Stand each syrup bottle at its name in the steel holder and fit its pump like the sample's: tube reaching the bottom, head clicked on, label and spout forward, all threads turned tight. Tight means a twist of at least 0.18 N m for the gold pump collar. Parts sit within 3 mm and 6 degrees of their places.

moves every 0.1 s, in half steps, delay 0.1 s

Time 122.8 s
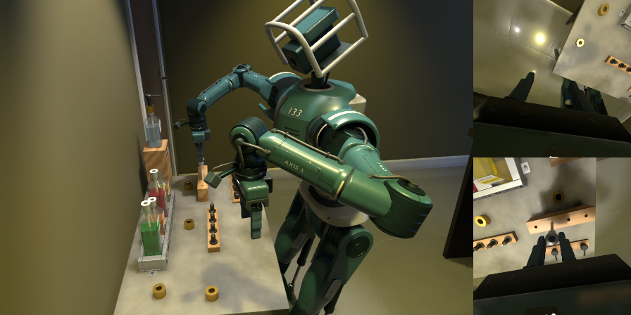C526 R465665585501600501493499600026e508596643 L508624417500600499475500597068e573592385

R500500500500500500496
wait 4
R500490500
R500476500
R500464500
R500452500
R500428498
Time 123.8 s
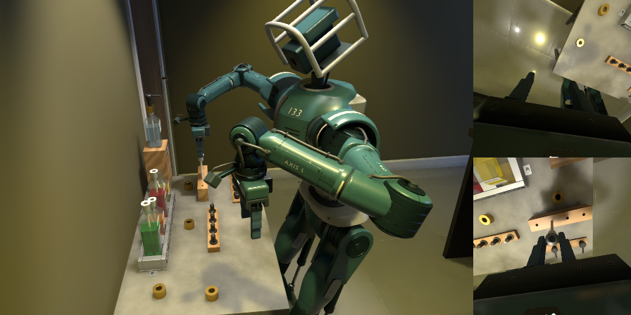C526 R464659585501600501493499600026e509596643 L508624417500600499475500597068e573592385

R499410496
R490404490500498498500e483470487
R473404479
R447414460
R425426444
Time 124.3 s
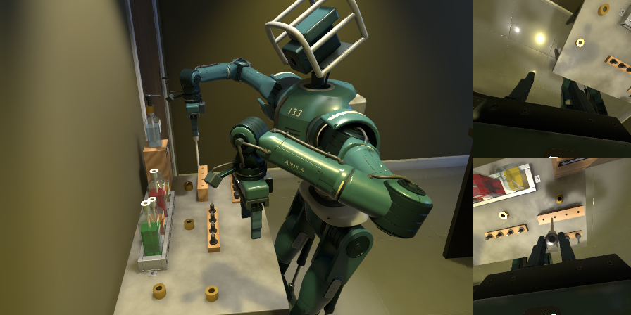C526 R460635581501600501492499600026e506590641 L508624417500600499475500597068e573592385

R414436434
R412442431e432444420
R412446431
R414456434
R432486447
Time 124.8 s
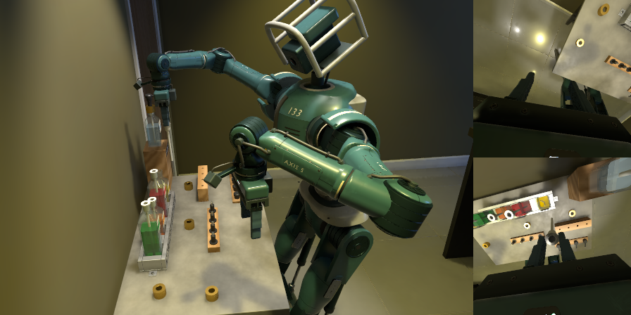C526 R436618564502600502492499600026e486575621 L508624417500600499475501597068e573592385

R452514465
R474526483
R491528496
R498518500
hold
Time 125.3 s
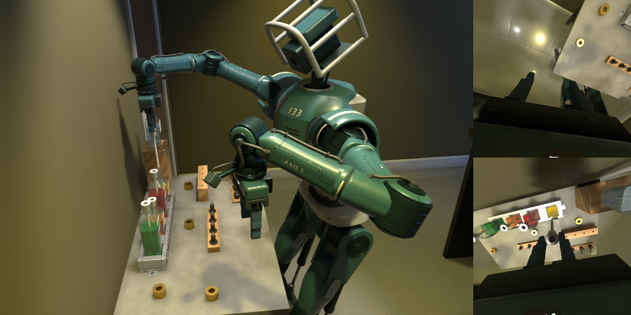C526 R427621557501600502492498600026e478575609 L508624417500600499475500597068e573592385

hold
hold
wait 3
R500512500500502502500
R500528500
R500550500
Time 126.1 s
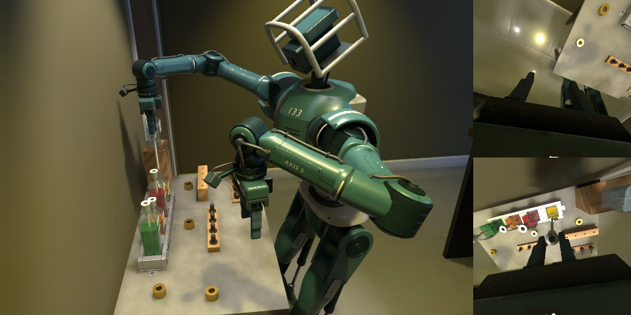C526 R427624557500600502493498600026e478575610 L508624417500600500475500597068e573592385

R500568500e497520507
R498584500e495526505
R498590500e493532504
R500588500e495530503
R500578500
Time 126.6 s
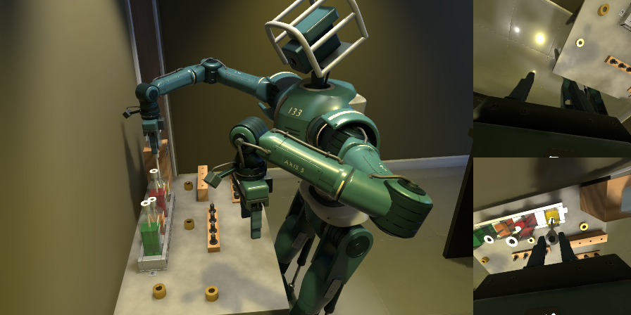C526 R427647557501600502493498600026e477584611 L508624417500600499475500597068e573592385

R500558500
R500536500
R502516500
hold
hold
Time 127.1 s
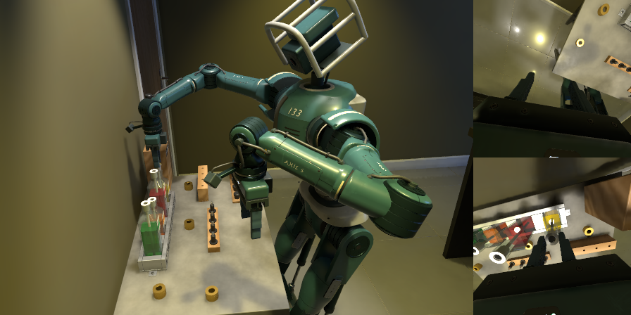C526 R427656557500600502493498600026e476587611 L508624417500600499475500597068e573592385

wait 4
R498502500
R498506500
R500510500
R500510500
R500510500
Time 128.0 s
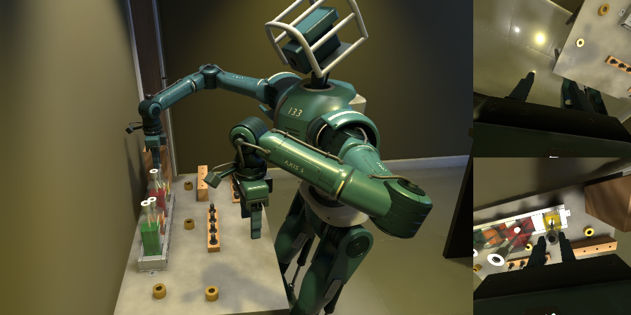C526 R427657557500600502493498600026e476588611 L508624417500600499475500597068e573592385

R500512500
R500512500
R500510500
R500508500
R500510500
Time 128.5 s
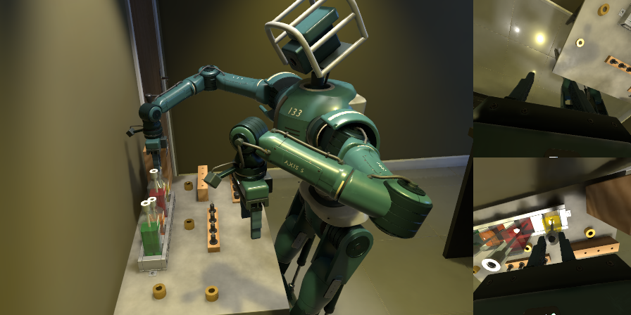C526 R427660557500600502493498600026e476589611 L508624417500600499475500597068e573592385

R500508500
hold
hold
R500500500500500498512
hold
hold
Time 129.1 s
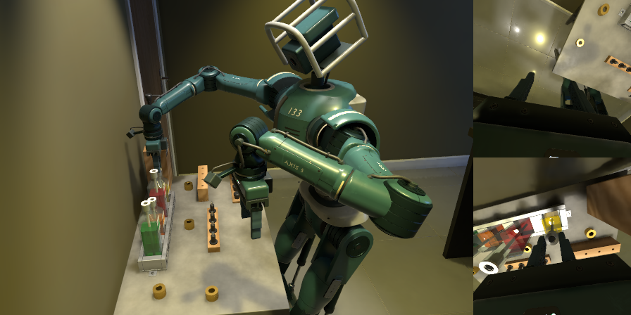C526 R427661557501600502493498600028e475590611 L508624417500600499475500597068e573592385

hold
hold
hold
R500482500
R504466499
R525464493
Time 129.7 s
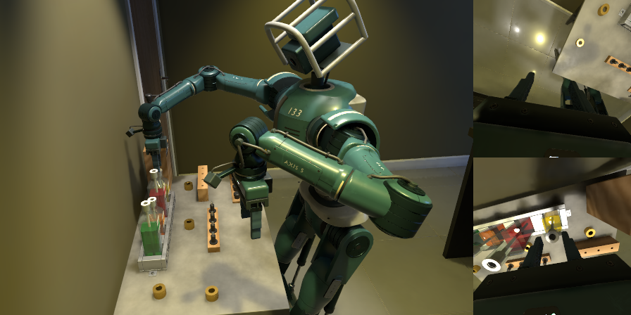C526 R428658557501600502493499600038e476589611 L508624417500600499475500597068e573592385

R550474483
R579502475e512488516
R602530468
R613546464
R615552463
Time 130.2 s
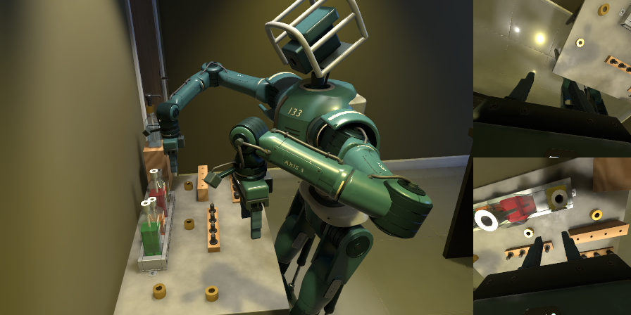C526 R450660549500600502493498600038e478588616 L508624417500600500475500597068e573592385

R613556464
R605560465500500500500e483518477
R584568474e481522467
R559570481 Le500496502
R530556489
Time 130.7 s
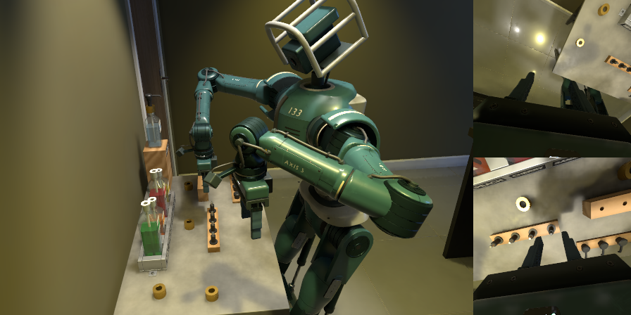C526 R474676542500600502492498600038e475592611 L508625417500600500475500597068e573592385

R507536496
R500518502
hold
R500500500
hold
hold
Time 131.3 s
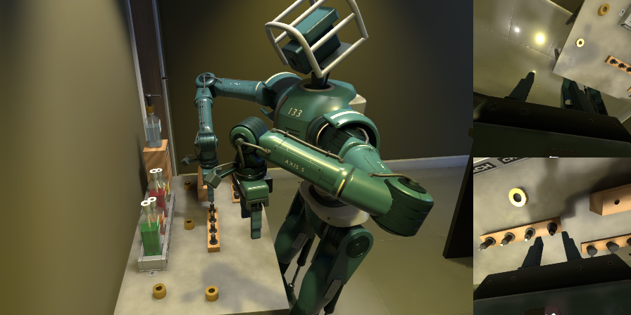C526 R476682541500600501492499600038e473596608 L508624417500600499475500597068e573591385

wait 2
R500514500
R500530500
R500546500
R500554500
R502546500
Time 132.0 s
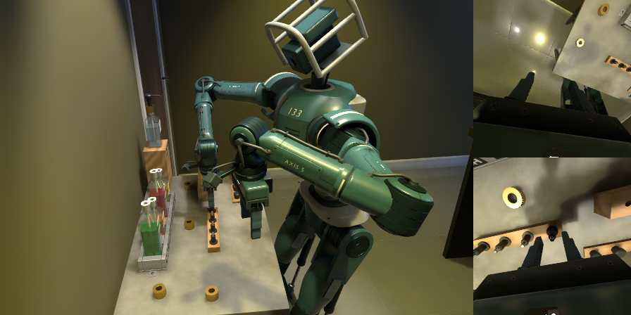C526 R476690541500600502492498600038e473600607 L508624417500600499475500597068e573591385

R500530502
R500514500
hold
hold
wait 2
R500500502500500500462
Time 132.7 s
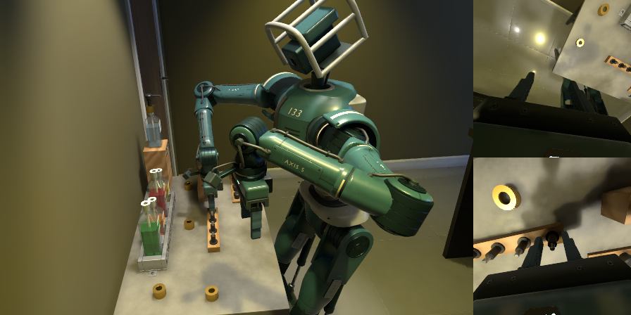C526 R476696541500600501492499600038e472604605 L508624417500600499475500597068e573591385

hold
R500500500
hold
hold
hold
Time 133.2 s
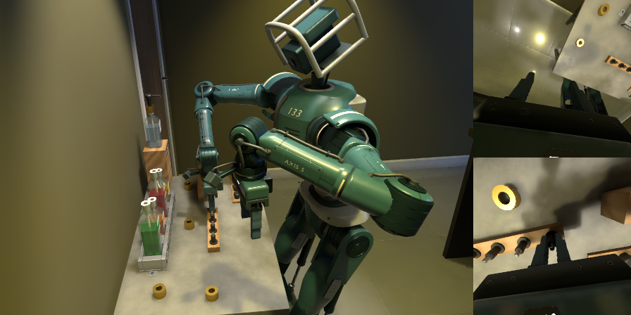C526 R476696541500600501492499600015e472604606 L508624417500600499475500597068e573591385

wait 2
R500488500
R500476500
R500464500
R496454501e502468508
R481436506
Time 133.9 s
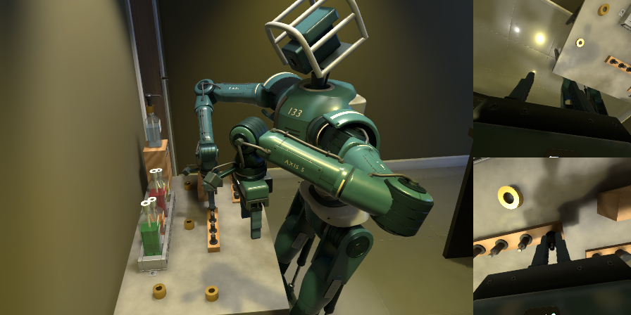C526 R476691541500600501492499600015e473602607 L508624417500600499475500597068e573591385

R462424512
R439418519
R419416525
R412418529
R410422529
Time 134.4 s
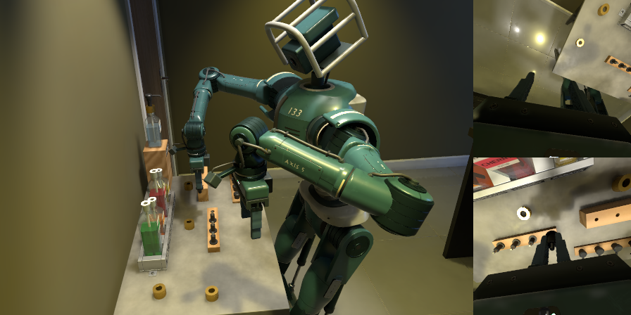C526 R463670545500600501493499600015e477591614 L508624417500600499475500597068e573591385

R408422530e506468501
R408422528
R408428528
R414440527
R431470523
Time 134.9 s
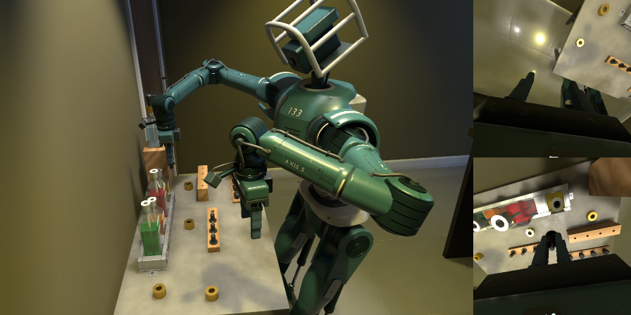C526 R438649553501600502493499600015e479584614 L508624417500600499475500597068e573591385

R452502516
R475522509
R492526502
R500518500
hold
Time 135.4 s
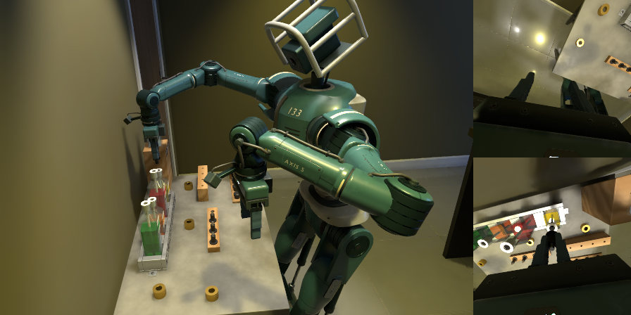C526 R427649557501600502493498600015e476585612 L508624417500600499475500597068e573591385

hold
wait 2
R500502500
R500506500
R500510500
R500512500
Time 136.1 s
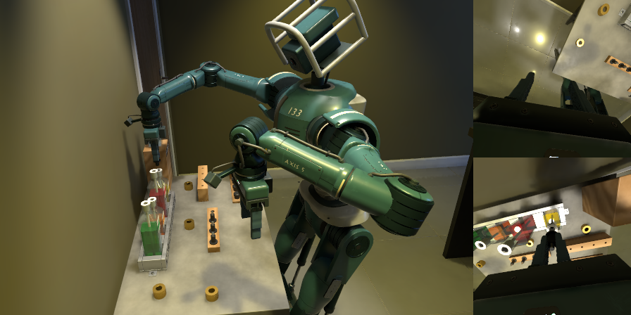C526 R427651557501600502493498600015e476586612 L508624417500600499475500597068e573591385

R502512500
R502510500e500496498
R500510500
R500508500
R500510500
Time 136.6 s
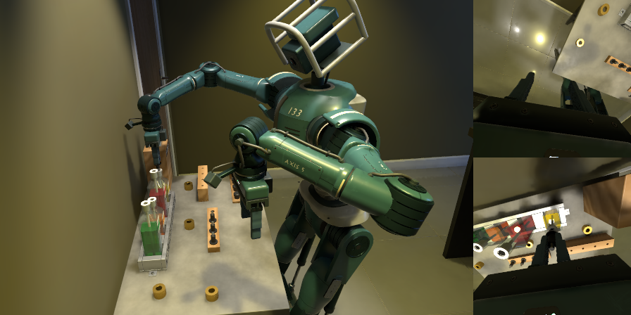C526 R427654557501600502493498600015e476586611 L508624417500600499475500597068e573591385

R500510500
R500510500
R500510500
R500510500
R500510500
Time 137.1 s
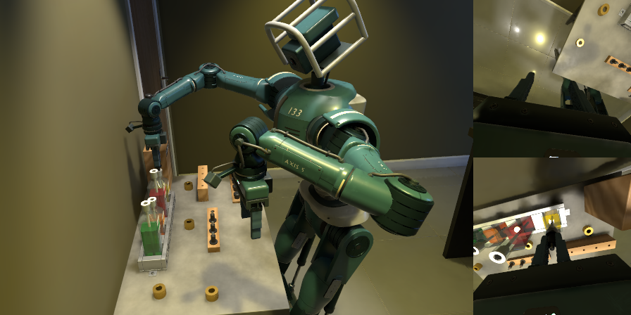C526 R427656557501600502493498600015e476587611 L508624417500600499475500597068e573591385

R500510500
R500510500
R500510500
R500510500
R500508500
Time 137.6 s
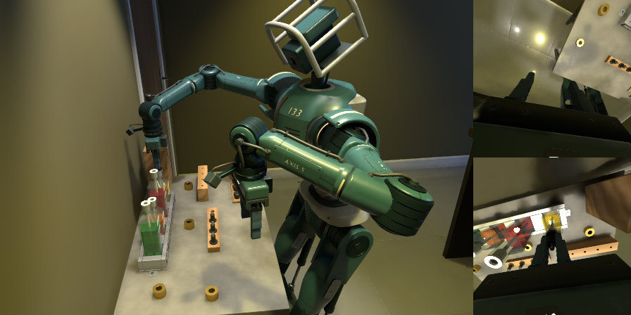C526 R427659557501600502493498600015e476589611 L508624417500600499475500597068e573591385

hold
hold
R500502500500500500514
hold
hold
hold
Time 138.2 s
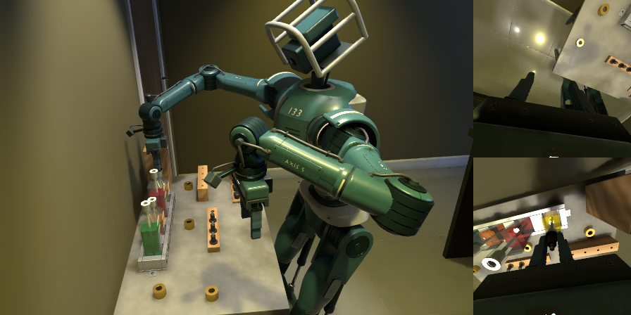C526 R427660557501600502493498600029e476589611 L508624417500600499475500597068e573591385

hold
hold
R500482500500500500510
R500462500
R503434497
R511418494e509464502
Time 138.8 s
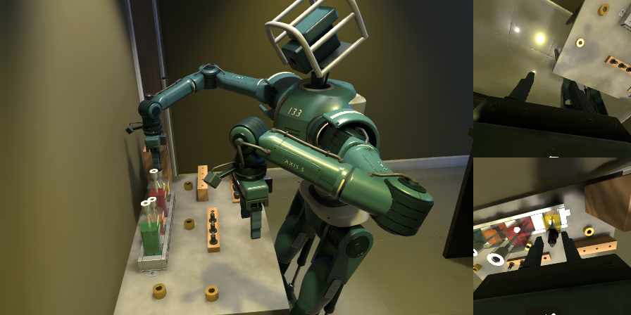C526 R428654557501600502493498600039e476586612 L508624417500600499475500597068e573591385

R529432482e509466502
R551460469e507478503
R572500456e502492500
R589532446e497502495
R592554444e491510488
